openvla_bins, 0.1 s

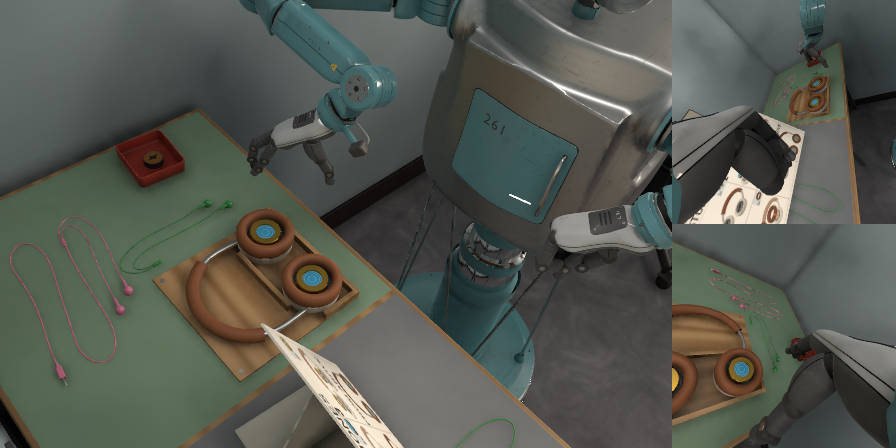R -76 -85 1148, -11 65 75, -99 -17 0, 96, tips 15 -19 119, 21 110 122, 4 113 122. L 286 64 860, -10 65 75, 99 17 -1, 0, tips 21 -44 80, 18 -45 123, 6 -44 75. Base. Camera 969, 10 -65 -75

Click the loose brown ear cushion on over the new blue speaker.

128 128 128 128 128 128 255 128 128 128 128 128 128 128 128 128 128 128 128 128 128 128 0 128 128 128 128 128 128 128 128 128 128 128 128
